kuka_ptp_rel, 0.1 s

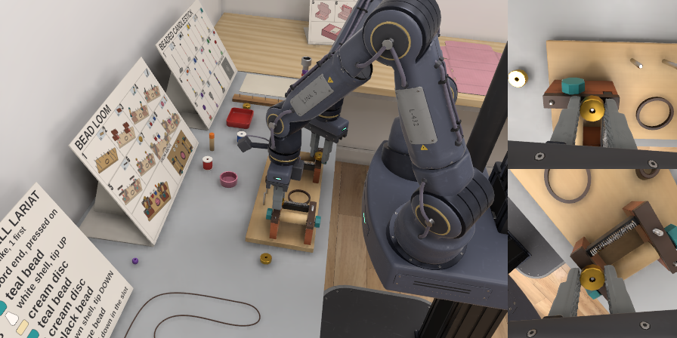R joints -22 24 0 133 -33 35 -7, 301 -119 93, 0 0 -100, 85 -53 0, 26. L joints -37 35 -17 116 -14 38 30, 382 81 93, 1 0 -100, -7 -100 0, 26. Torso joints 511. Base. Camera 324 891 813, 11 -78 -62, -98 -18 4

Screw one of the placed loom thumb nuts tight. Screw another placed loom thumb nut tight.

R: PTP_REL {A1 -2.33, A2 0.05, A3 -2.73, A4 0.07, A5 1.69, A6 -0.66, A7 10.28}
R: GRIP(0.0)
L: PTP_REL {A1 2.55, A2 -0.28, A3 3.14, A4 0.00, A5 -2.67, A6 0.53, A7 -9.75}
L: GRIP(0.0)
